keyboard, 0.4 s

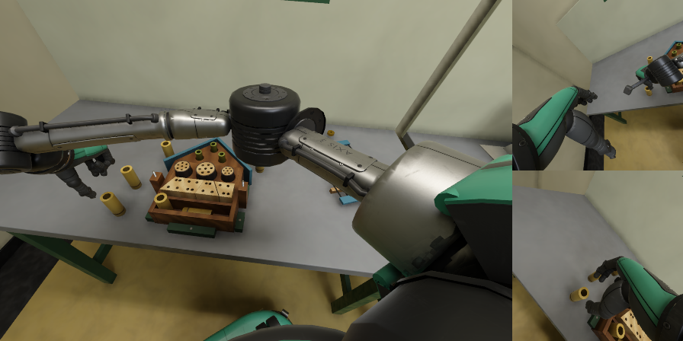R -345 373 290, 0 100 -1, -23 1 97, 47, tips 15 16 124, 23 79 125, 6 78 125, -10 41 66, -21 39 59. L -464 109 90, 0 100 0, 32 0 -95, 96, tips 15 12 123, 21 -106 124, 4 -106 125, -13 -107 122, -28 -104 102. Base. Head -28 43. Camera 505, 3 74 67, 100 -4 0

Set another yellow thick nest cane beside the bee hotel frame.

R> a1 f16 x7 thumb 0 3 0 index 1 -2 0 middle 0 -1 0 ring 0 -1 1
